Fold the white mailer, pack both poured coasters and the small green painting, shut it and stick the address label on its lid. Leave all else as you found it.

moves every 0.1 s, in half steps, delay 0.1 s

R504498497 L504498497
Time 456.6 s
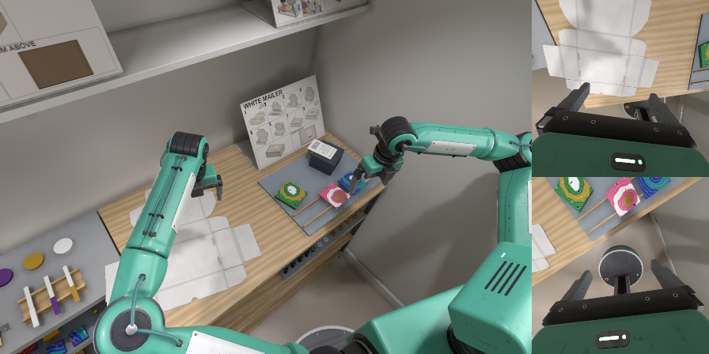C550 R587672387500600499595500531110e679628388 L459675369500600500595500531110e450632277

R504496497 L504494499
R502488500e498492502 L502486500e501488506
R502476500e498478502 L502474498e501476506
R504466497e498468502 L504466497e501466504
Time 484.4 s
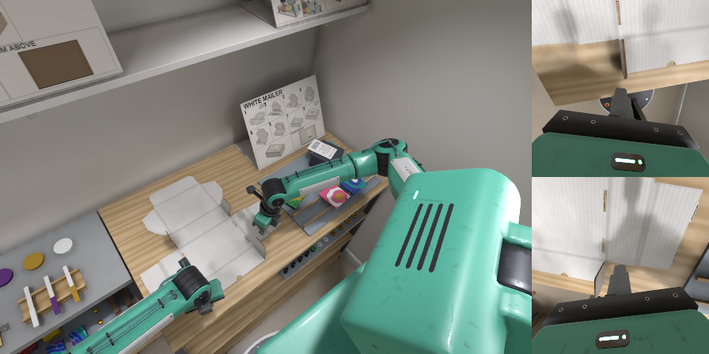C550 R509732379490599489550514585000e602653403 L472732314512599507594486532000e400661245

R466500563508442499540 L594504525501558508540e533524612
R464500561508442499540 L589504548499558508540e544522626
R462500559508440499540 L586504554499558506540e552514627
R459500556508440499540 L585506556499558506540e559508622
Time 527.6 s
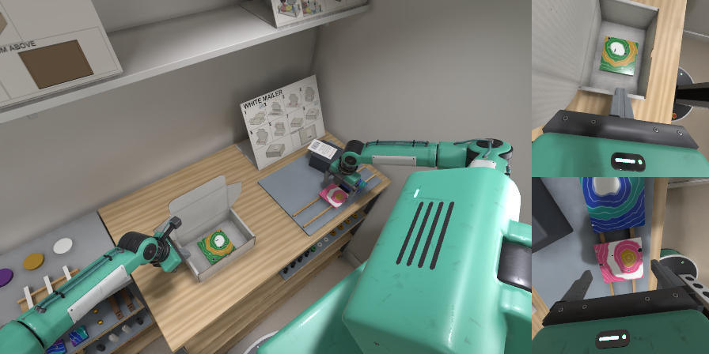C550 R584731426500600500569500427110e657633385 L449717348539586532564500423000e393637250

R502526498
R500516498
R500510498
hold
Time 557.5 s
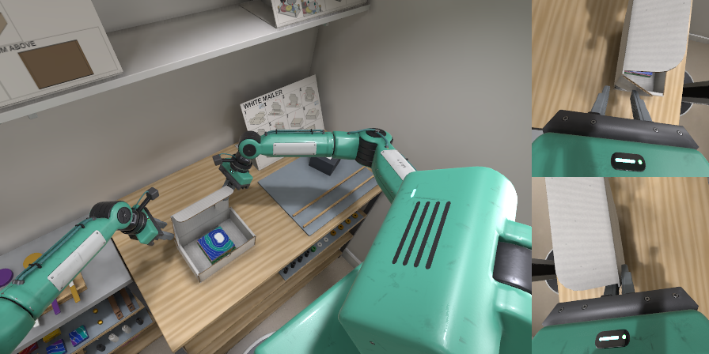C550 R474704393463587467437502578006e587646406 L435703361540587530563498422039e394631257

L525496516502500500494
L521496517
L517496517500500500489
L511498516
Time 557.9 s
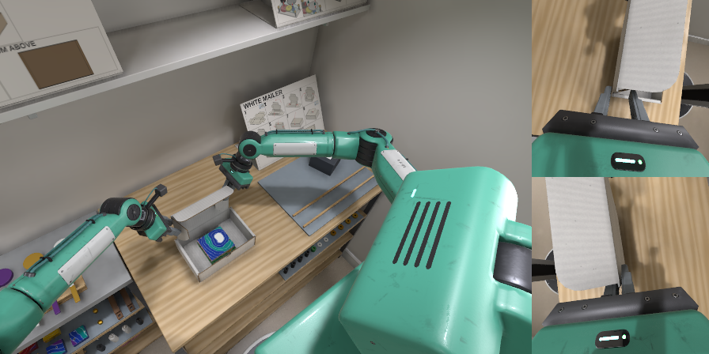C550 R474704393463587468437502578006e587646406 L440703364540587530563498422026e395631262

L509498515502500500491
L506498511
L505498505500498500492
L503496504500498500492
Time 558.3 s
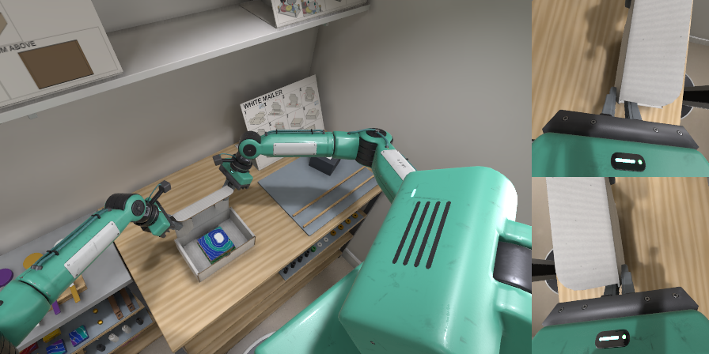C550 R474704393463587468437502578006e587646406 L440703367540587530562498422015e396631263

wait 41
L504498499
hold
hold
hold
hold
hold
hold
hold
hold
R502498500500500502533
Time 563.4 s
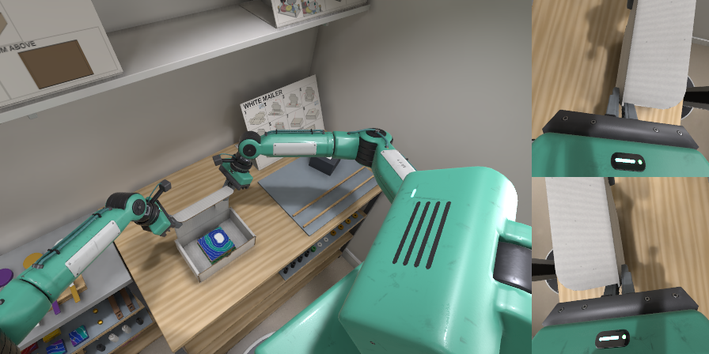C550 R474704393463587467437502577006e587646406 L440703367539587530563498422006e396631264

R509496503
R526498512
R546498519 L504498497502500502500
R559498526 L512500488517500513500
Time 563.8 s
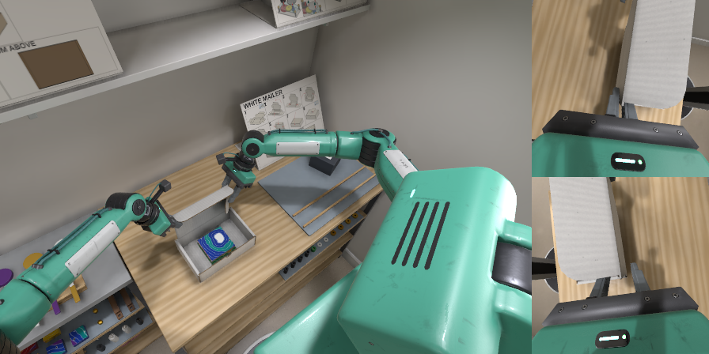C550 R479704395462587468437501577039e593646406 L440703367539587531563499422006e396631264

R565502523500500500461e553494501 L520504476531500525500e490484463
R560518486e550500497 L525506469536500530500
R552534446e543514493 L525510467536500530500
R547546429e539522489 L523514470538500530500
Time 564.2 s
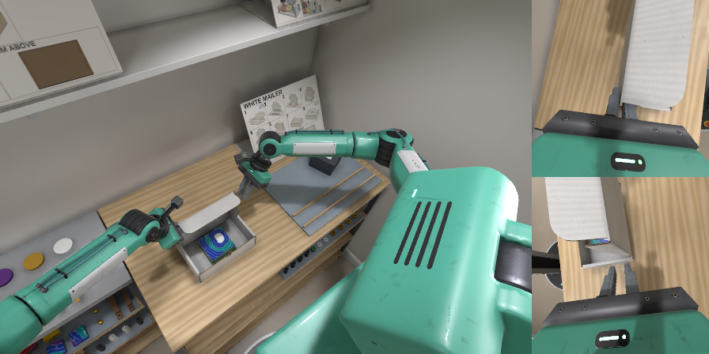C550 R492708393462587468437501578000e605646405 L445704362521582552560532426006e393629255

R541550430500500502500e537520490 L522518472538500530500
R518564442 L522522474538500530500
R497572458502500500500 L518524477538500530500
R492556475 L517526479538500530500
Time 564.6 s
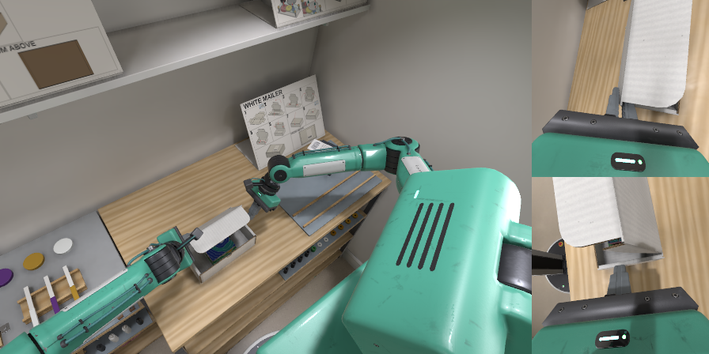C550 R496721380461587468437500578000e608653403 L450709356505567574548563440006e394644245

R494530491 L515528479533498527524
R500514498 L516518473500498502500
R502512498 L516510465466496477539
R504512499500500500500 L512508463448496466500
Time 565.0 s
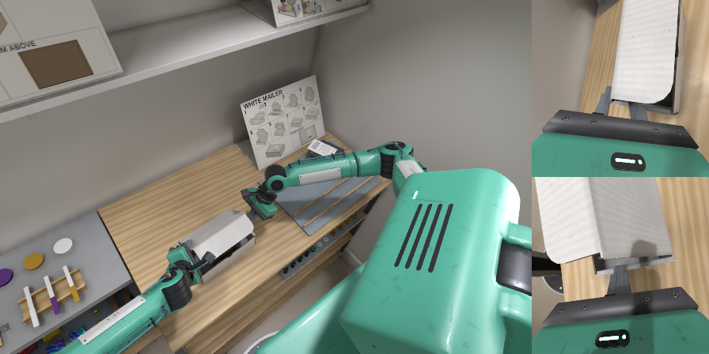C550 R495725379461587469437500578000e607655402 L453712350502566575548565441052e396650241

R504512499 L514510461443496463538
L518504462441496465500
L523496466440496468529
L522486474438498470500
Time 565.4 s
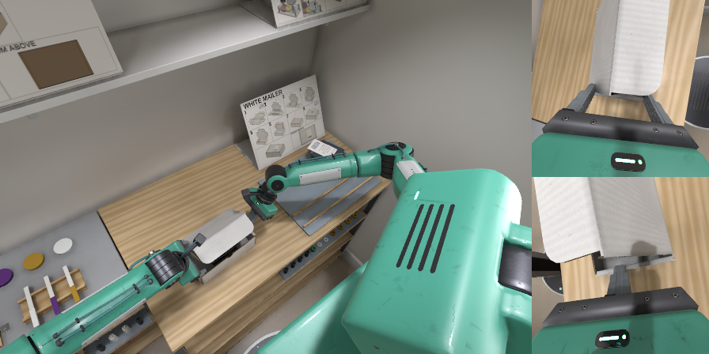C550 R495725379461586468437500578000e607655402 L456713343520589541562521424110e393635250

L521478482439500474500
L517476493444502481500
L513480502454504490500
L509490503473504495500
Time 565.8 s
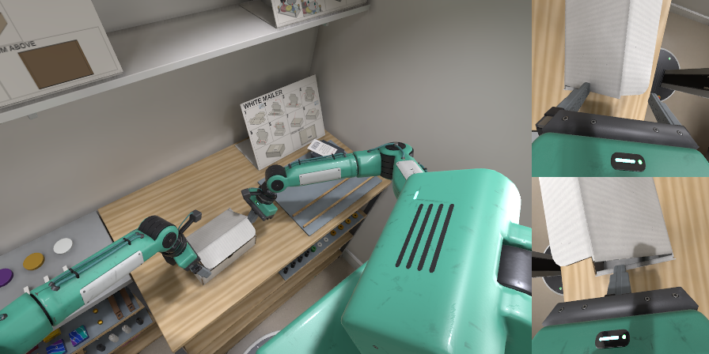C550 R495725379461586468437500578000e607655402 L459709341532594507562484423110e394630260

L506496501
L504500497
hold
L504502499498498500500
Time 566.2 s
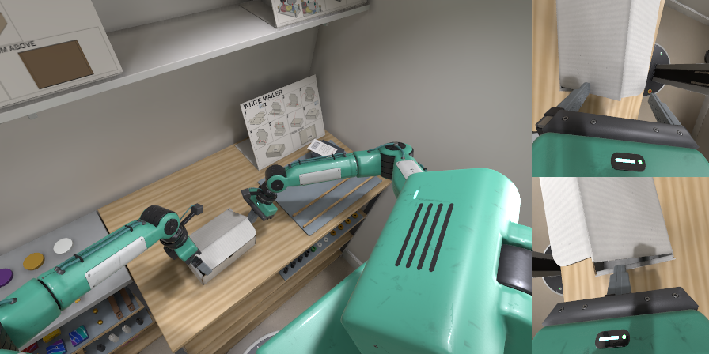C550 R495725379461586468437500578000e607655402 L460708341534594500561478424110e396629265

L516500509489494508500e514488544
L525502518482492515487
L518508519491494518500
L506514509507498515488
